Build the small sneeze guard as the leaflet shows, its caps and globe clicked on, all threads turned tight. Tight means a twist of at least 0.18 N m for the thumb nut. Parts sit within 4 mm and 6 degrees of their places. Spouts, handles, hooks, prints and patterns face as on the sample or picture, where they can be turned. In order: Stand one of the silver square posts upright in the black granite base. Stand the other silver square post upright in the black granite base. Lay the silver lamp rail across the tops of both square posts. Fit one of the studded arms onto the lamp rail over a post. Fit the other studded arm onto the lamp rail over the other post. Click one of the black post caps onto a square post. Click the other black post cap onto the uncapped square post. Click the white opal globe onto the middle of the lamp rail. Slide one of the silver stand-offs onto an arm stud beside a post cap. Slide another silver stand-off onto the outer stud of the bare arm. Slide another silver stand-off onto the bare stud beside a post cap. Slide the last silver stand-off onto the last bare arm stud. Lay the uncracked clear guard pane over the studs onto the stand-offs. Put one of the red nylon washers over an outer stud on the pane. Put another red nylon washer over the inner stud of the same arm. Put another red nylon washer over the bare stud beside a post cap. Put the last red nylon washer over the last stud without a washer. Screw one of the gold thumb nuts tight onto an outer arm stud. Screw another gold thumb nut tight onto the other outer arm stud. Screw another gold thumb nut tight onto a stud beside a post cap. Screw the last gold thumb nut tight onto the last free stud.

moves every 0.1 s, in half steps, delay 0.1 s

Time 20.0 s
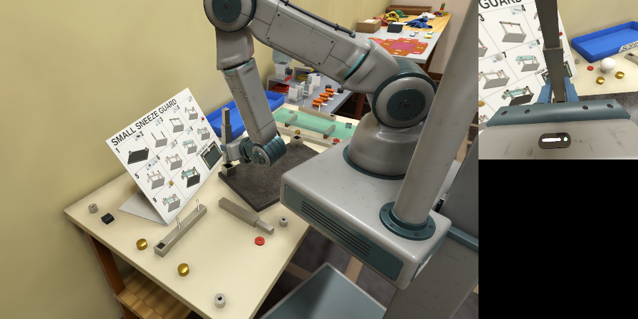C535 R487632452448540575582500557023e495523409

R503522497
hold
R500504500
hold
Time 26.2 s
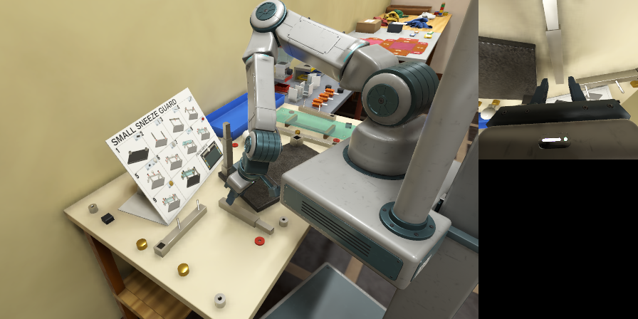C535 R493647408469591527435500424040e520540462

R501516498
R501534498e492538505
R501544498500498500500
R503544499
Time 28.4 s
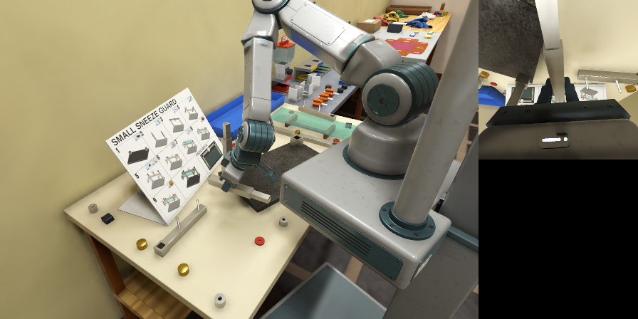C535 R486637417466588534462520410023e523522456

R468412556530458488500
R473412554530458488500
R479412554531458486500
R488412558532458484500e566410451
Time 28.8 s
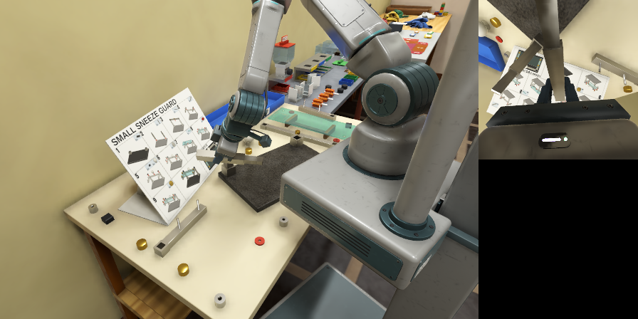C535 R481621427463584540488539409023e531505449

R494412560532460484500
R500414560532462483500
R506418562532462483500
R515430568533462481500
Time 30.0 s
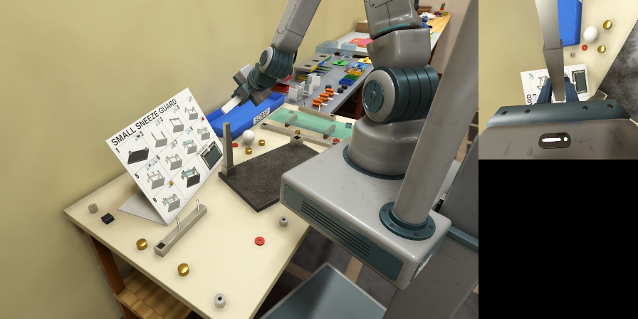C535 R497600474455567559565570470023e563481438

R564534589529476481500
R568536580530474477500
R573538571533474476500
R577540555535474475500
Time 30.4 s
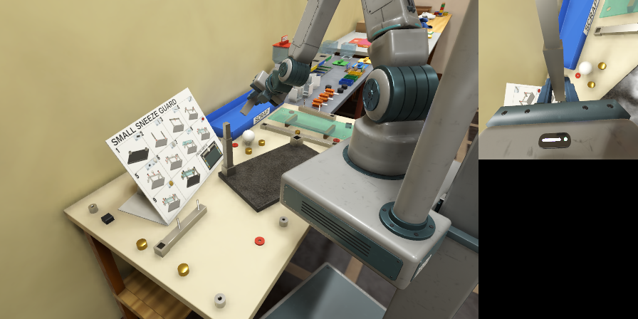C535 R513609493452560565579561501023e572491453

R583544541536474473500
R584544522538474469500
R584544509538476469500
R585544501538476469500e530558550
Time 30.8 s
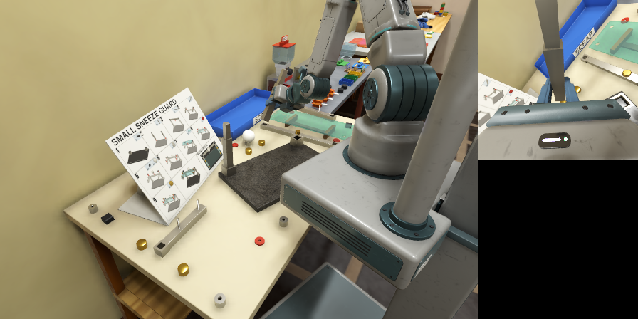C535 R530618498451552570586540531023e577501464

R586544499535476471500
R585542496535478471500
R579540496534480472500
R560532495528484478500
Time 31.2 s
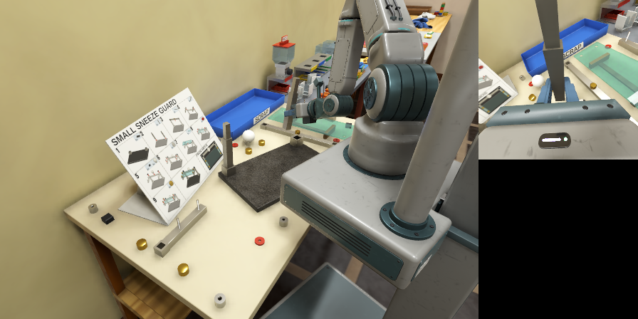C535 R545625498449545574586515550023e583511471

R541520499518488486500
R522510500510494491500
R509504499506498496500
R503502499
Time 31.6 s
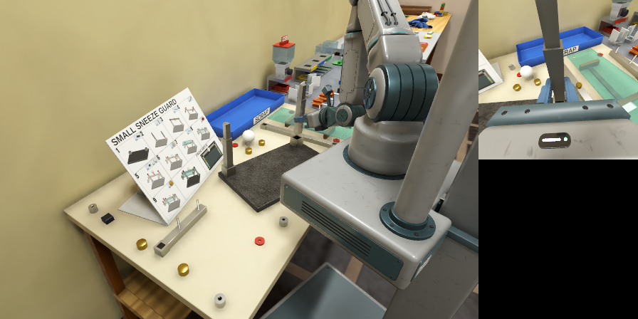C535 R553630497448541575582500557023e586520476

R503500499500500500500
hold
R500498500
R498500499
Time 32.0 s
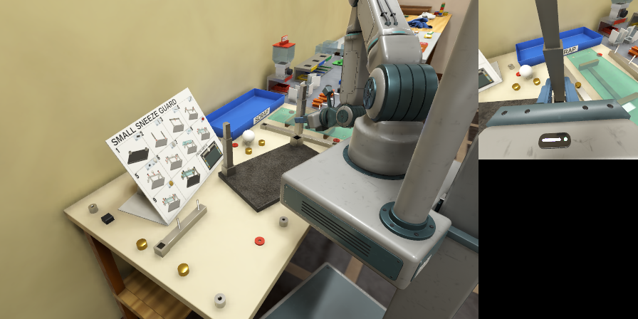C535 R553630497448541575582500557023e586520476

R497512497500498500500
R494522493
R496524494502498501500
R499518497
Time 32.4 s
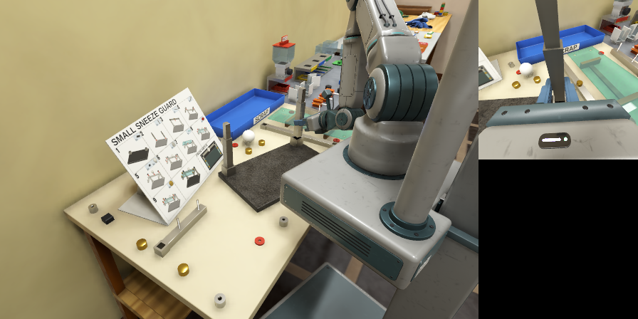C535 R552633496447541574582500558023e586525478

R503510499
R500504500
hold
hold
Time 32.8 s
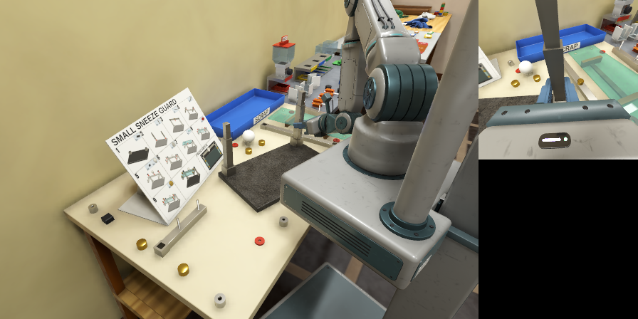C535 R552635496447540575581500558023e586527479

R501510498
R501526498
R500534500
R500530500
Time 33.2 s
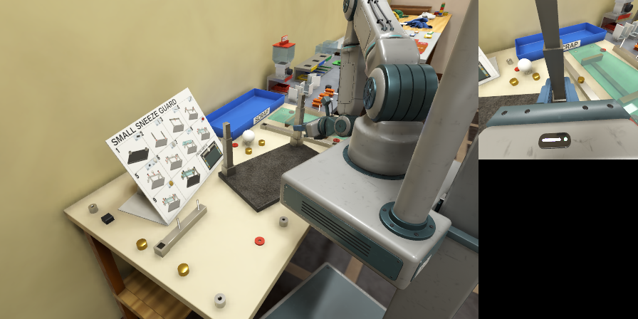C535 R552639497447540575582500558023e586532481

R501516498
R501506498
R501500498500498500500
hold
R501500498500498500517
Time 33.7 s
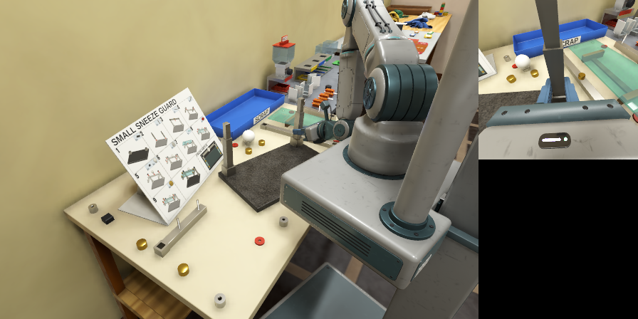C535 R552642496447541575582500558023e586534481

hold
hold
hold
hold
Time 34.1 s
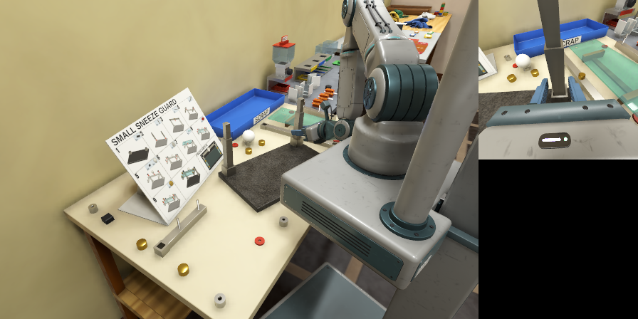C535 R552642496447541574581500558040e586534481

hold
hold
hold
hold
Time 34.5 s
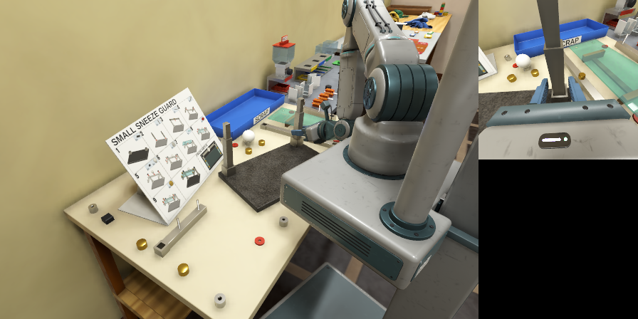C535 R552642496447541574581500558040e586534481

hold
hold
hold
hold
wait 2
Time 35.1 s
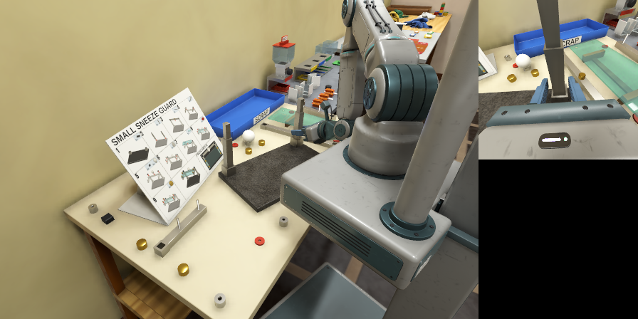C535 R552642496447541574581500558040e586534481

hold
R513482483
R527464468
R536452467499498491500
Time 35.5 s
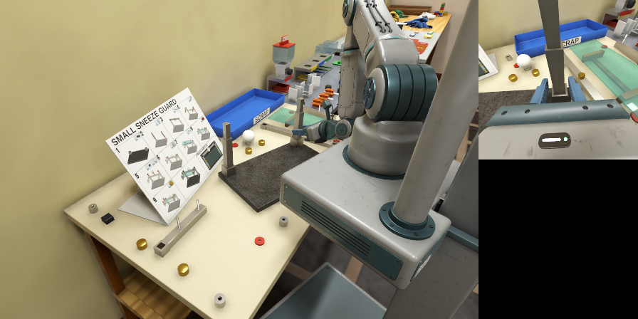C535 R555638493447541574581500558040e588531480

R536456484500494478500
R529466513501490464500
R524476537502486456500
R521482551502484449500
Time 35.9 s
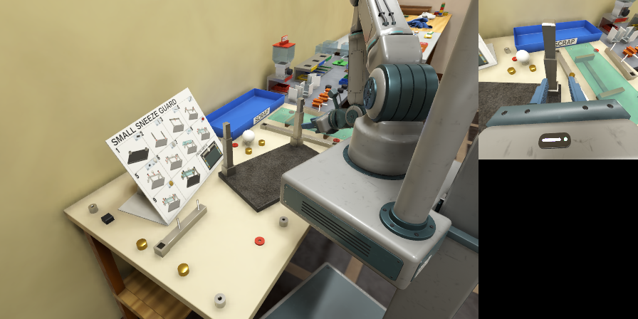C535 R561631493451550572577486563040e586519476

R523482552500484449500
R522478543500484449500
R520474531498482450500
R515472517496480449500
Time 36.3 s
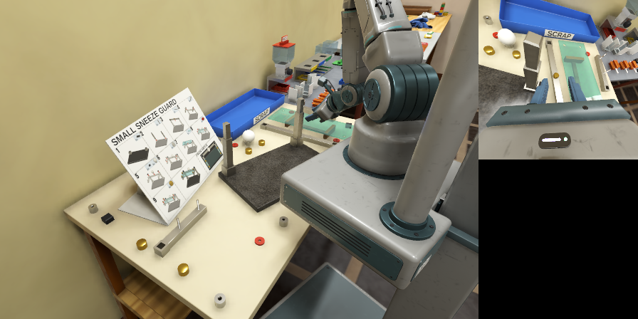C535 R565627503463565566558460571040e575503466

R514468508495478451500
R511466498493476452500
R512464496492474454500
R511464494489474455500
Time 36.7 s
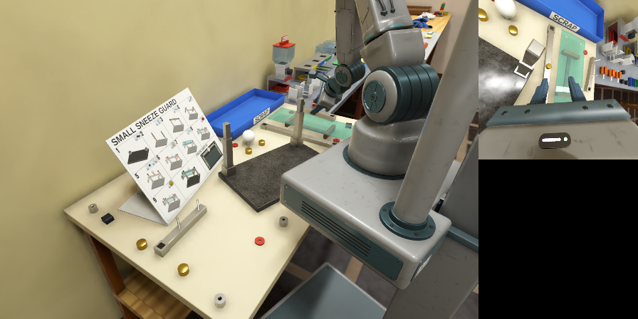C535 R568620504479579557525448581040e565489450

R511464494488472454500
R510462495487472456500
R510462495484470457500
R511464500483470461500
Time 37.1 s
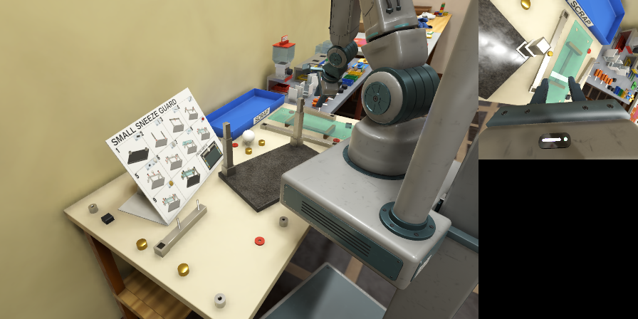C535 R570612503494588546491453588040e563481438

R514464503482472463500
R514466508481472465500e584484487
R513466509481470467500
R505480510475466471500
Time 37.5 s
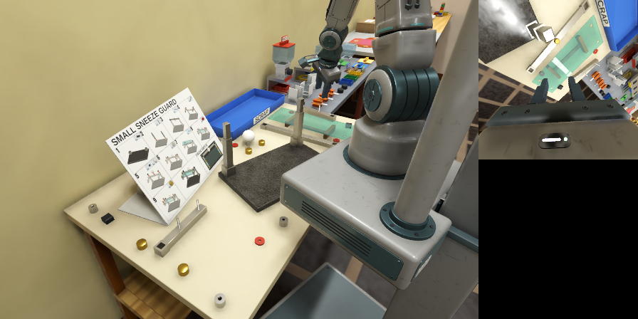C535 R573605504509593535463471588040e578477434

R496496516470462478500
R488528521466462493500
R477558526463466512500
R470580529462472522500
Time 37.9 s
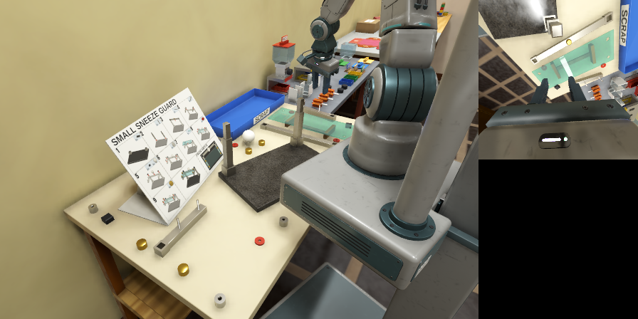C535 R571609508508599515440492579040e589485446

R465588529461474528500
R463588529461474530500
R466586528462474531500
R468584528463476529500
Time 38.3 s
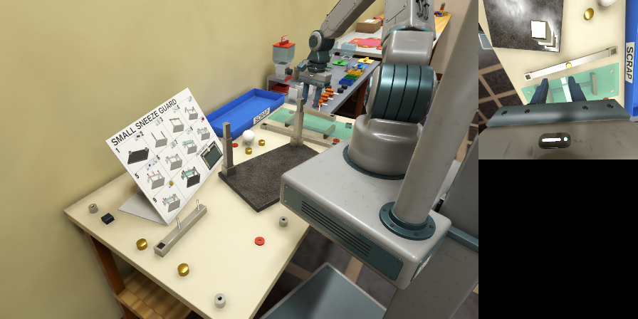C535 R564625513490599490428499570040e601502462

R468582526464476527500
R472568522472480523500
R482548514480486518500
R491526507487492510500
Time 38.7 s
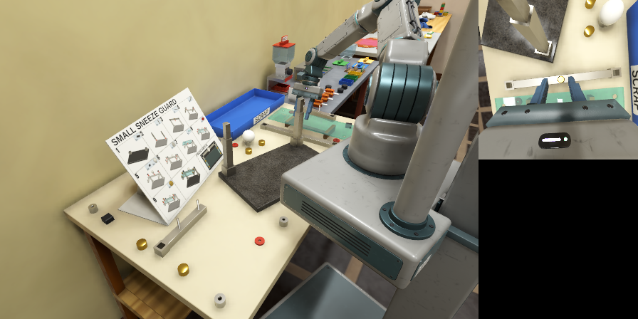C535 R558641518475590464418500557040e607535478

R494512504
hold
R498500499500500500500
R500500500
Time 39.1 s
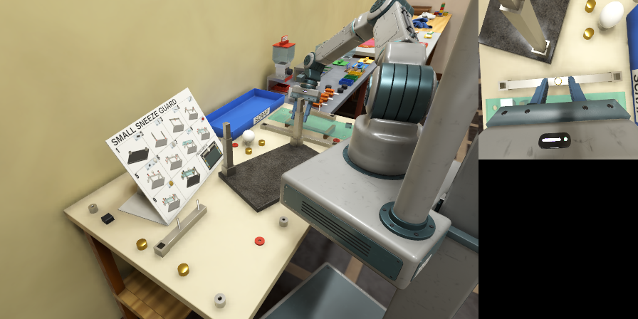C535 R557643519474588461417500556040e606539479

hold
hold
R501512498
R503530499
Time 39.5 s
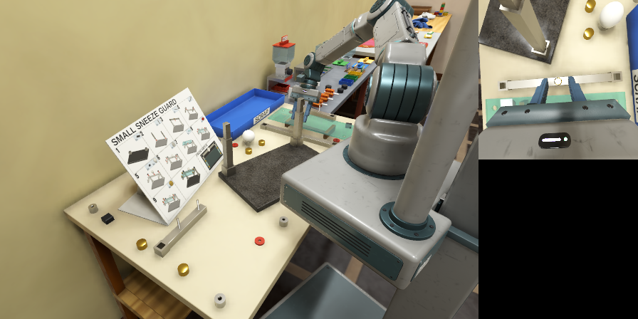C535 R557643519474588461417500556040e606539479

R503542499
R503546499
R501544498
R500538500
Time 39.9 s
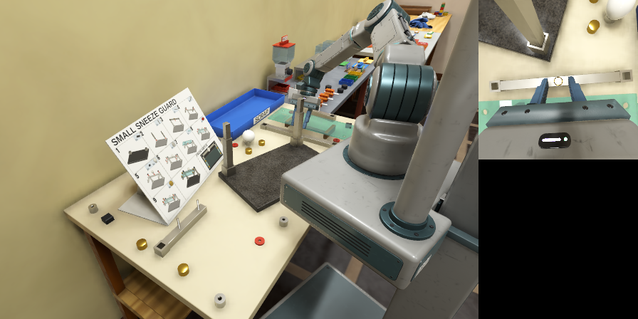C535 R558652519474588461417500555040e606546481

R500524500
R500512500
hold
R500500500500500500460
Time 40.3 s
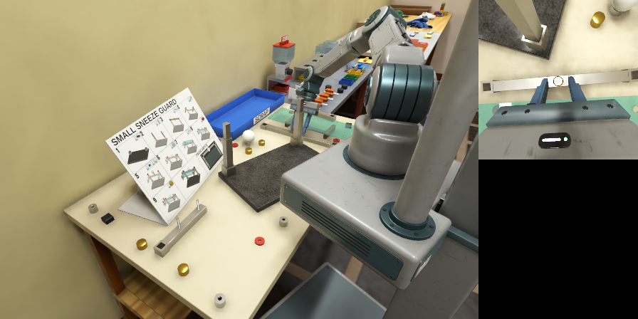C535 R558656519474588461417500556040e605548481

hold
R500498500
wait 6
R500496500
hold
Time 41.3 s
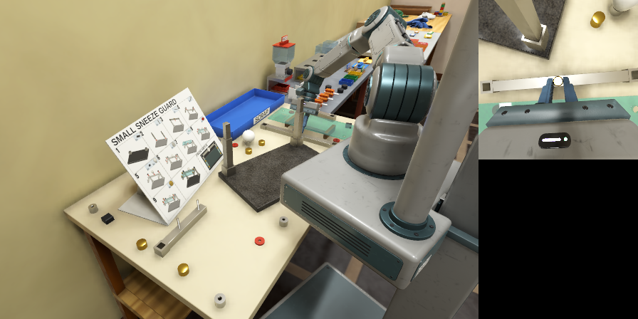C535 R558656519474588461417500556020e605548481

hold
hold
R500470500500502500500
R498440499501508498500
R499410502504524495500
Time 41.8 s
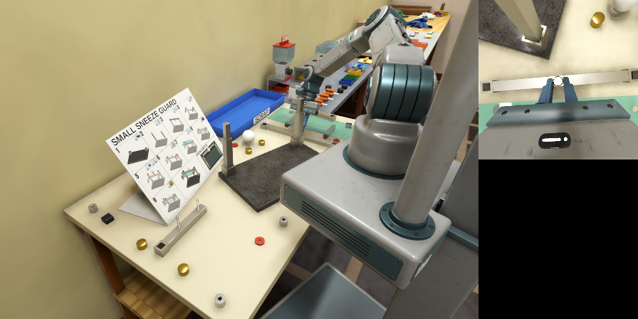C535 R558652519474588461417500556020e606543480

R499396502505538493500
R500386504505546491500
R499386504504550491500
R499388504504550491500
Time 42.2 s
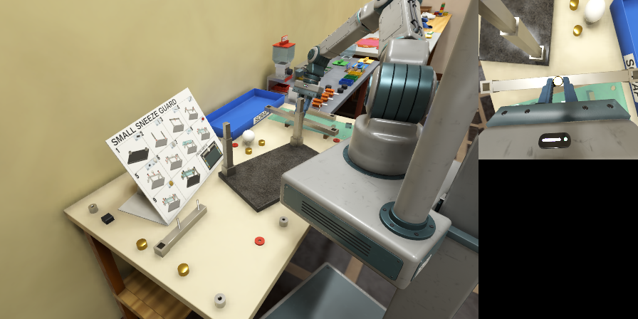C535 R558631519470591473436502577020e608522472

R499388504505550491500
R499390502505550491500e490406438
R495394496505550491500
R486406486505550493500
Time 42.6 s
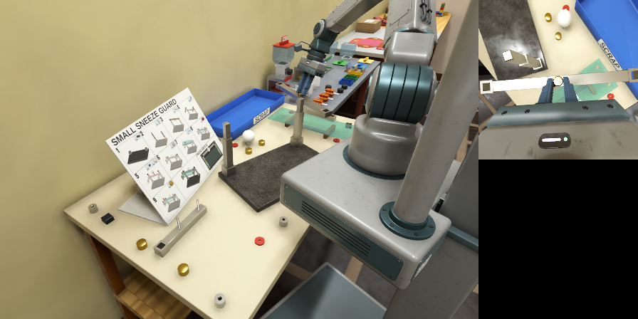C535 R557609520468594488469502595020e606502459

R476416474504552495500
R464432454505552498500
R454446442504550500500
R444464427505550504500
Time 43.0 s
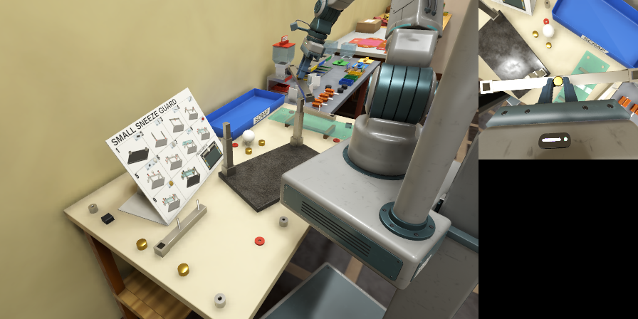C535 R552593514470595503506498600020e597485443

R440476421504550506500
R438488416503550508500
R435496417505550510500
R435506417505550510500
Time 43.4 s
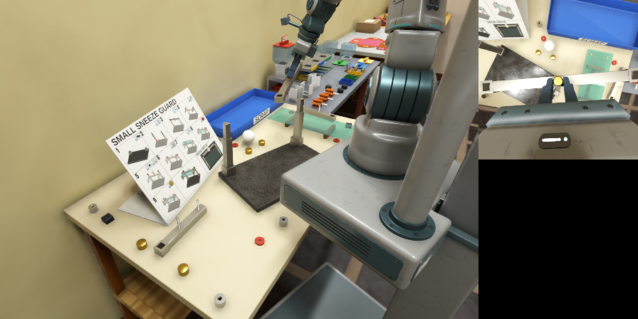C535 R539589497470594518542496591020e586474427

R441512419504546512500
R452512434505536510500
R465510452503528508500
R471506465502522507500
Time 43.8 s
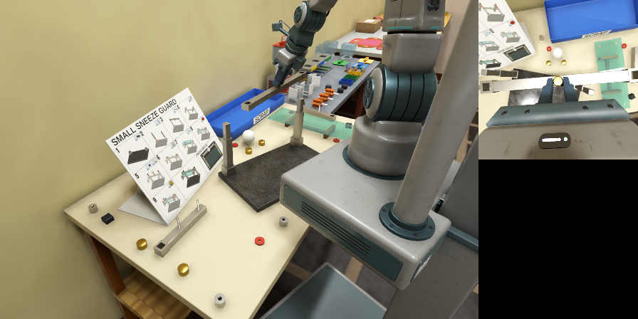C535 R528592483471591531568497574020e576471417

R472508466502520507500
R476506467502518505500
R477506470502516505500
R480502475500514504500
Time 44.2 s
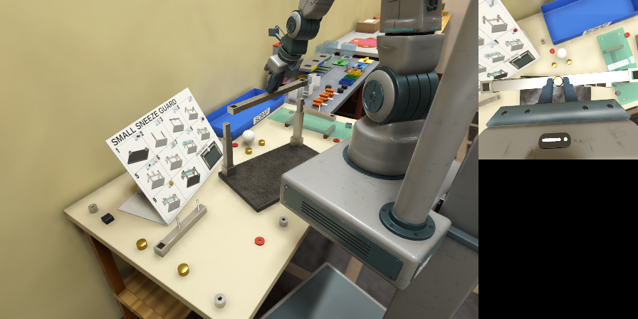C535 R523594476472589536578499563020e569470412

R487500484501508503500
R493498491501504503500
R498500495
hold
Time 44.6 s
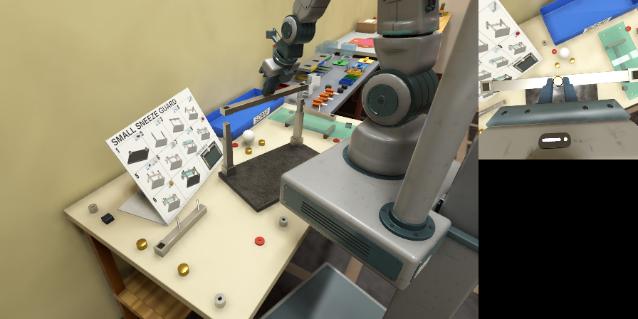C535 R521594473473588538581500558020e566470410

hold
hold
hold
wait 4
R501518498500502500500
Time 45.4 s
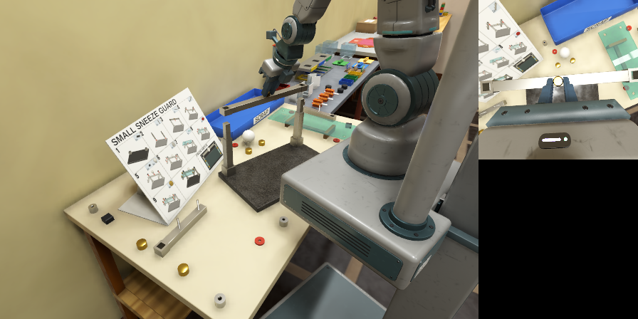C535 R521594473472588538581500558020e566470410

R503536499
R500540500
R502528501
R503518499
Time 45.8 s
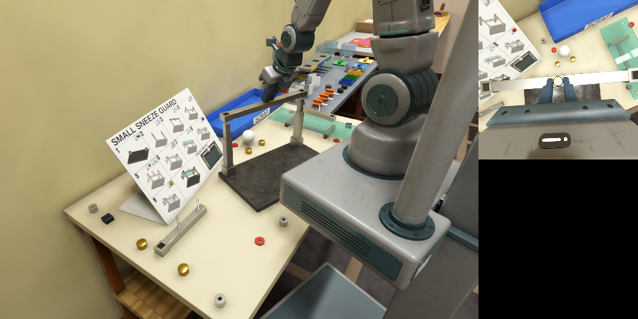C535 R521601473473588538582500557020e562472416

R501514498
hold
hold
hold
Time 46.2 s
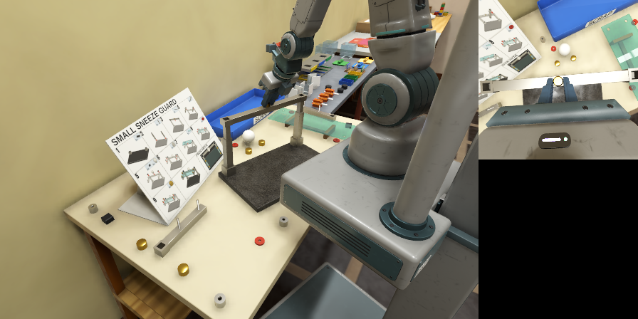C535 R521604473473588538582500557020e561473418

R502514501
R500530500e469514525
R500540500e462520531
R500538500e468520533
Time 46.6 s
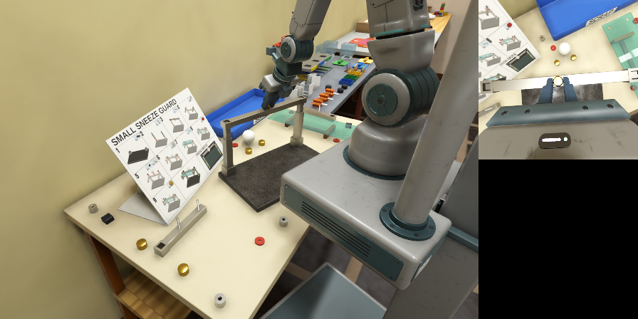C535 R521607473473588538582500557020e558474421

R503536499e476522534
R502532501e480520531
R501520498e488514519
Re497506507
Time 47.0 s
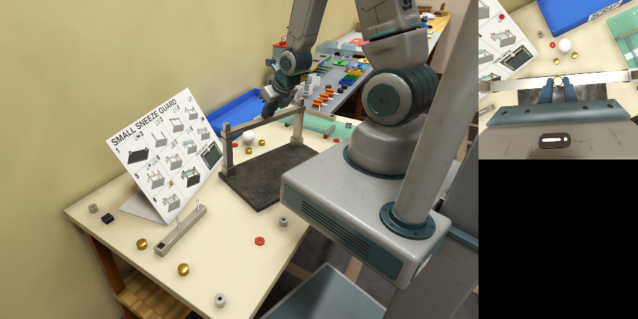C535 R521615473473588538582500558020e552479428

hold
hold
R500502500501500498520
hold
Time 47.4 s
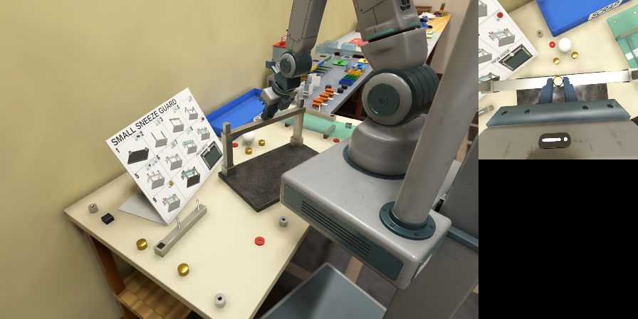C535 R521615473473588539582500557020e552479429

hold
hold
hold
hold
R494474493498496499500
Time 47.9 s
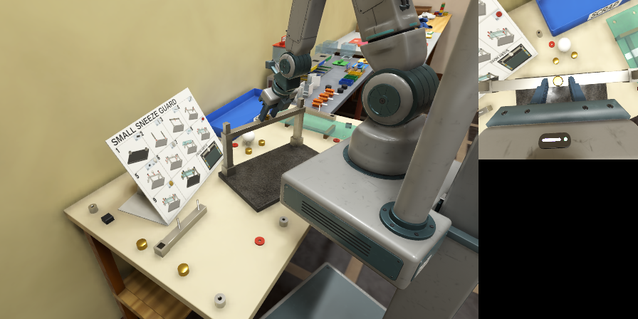C535 R521616473473588539582499557040e551479428

R486450482500490496500
R469448458501478487500
R450466436501466481500
R439480429502460479500
